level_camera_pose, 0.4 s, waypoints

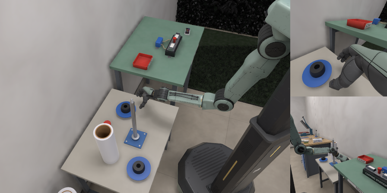R -54 1189 955, -50 87 -6, -12 0 99, 85, tips 19 4 149, 31 108 150, 8 108 150, -13 48 80. Base. Camera 1300, -1 77 64, 100 2 0
R486797489450587494488500599085t500500500i500500500m500500500r500500500 B500500500

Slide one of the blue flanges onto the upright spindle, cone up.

R465802490453587484467500594085t499500500i499500500m500499500
